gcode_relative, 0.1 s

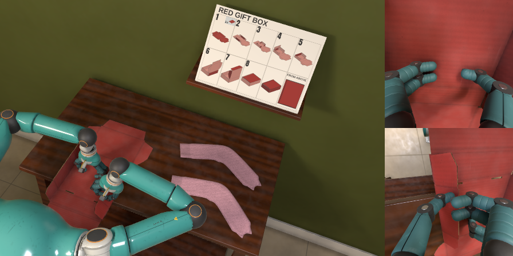R 370 -119 46, -2 25 -97, 0 97 25, 0, tips 0 3 144, 12 11 108, -12 12 108. L 473 0 2, 1 -1 -100, -2 100 -1, 41, tips 0 29 129, 12 -28 130, -12 -28 131. Base. Camera -387 -546 1455, 66 12 -74, 32 -94 13

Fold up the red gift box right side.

T1 G91 G1 X-0.1 Y1.6 Z-0.7
T2 G91 G1 X0.0 Y0.0 Z0.0 A0.0 B0.0 C0.0 S44.6
T2 M100 (index) 0.0 -1.0 0.0
